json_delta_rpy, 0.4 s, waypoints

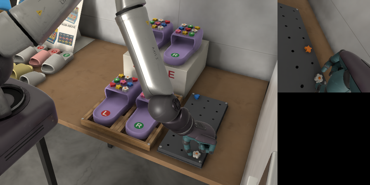R 352 -405 23, 2 -3 -100, 67 -74 4, 17, tips 15 25 124, 16 69 126, 7 44 74, -10 40 66, -21 39 59. Base. Camera -232 -516 656, 71 37 -59, 46 -89 0

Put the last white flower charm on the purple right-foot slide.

{"arm": {"position": {"x": 0.4, "y": 0.4, "z": -8.2}, "grip": 0.17, "thumb": {"thumb_x": -0.1, "thumb_y": 0.0, "thumb_z": 0.0}, "index": {"index_x": 0.0, "index_y": -0.2, "index_z": 0.0}, "middle": {"middle_x": 0.0, "middle_y": 0.1, "middle_z": 0.2}, "ring": {"ring_x": -0.1, "ring_y": -0.1, "ring_z": 0.0}, "little": {"little_x": -0.3, "little_y": 0.1, "little_z": -0.8}}, "base": {"forward": 0.1, "left": 0.2, "turn_left": 0.0}}
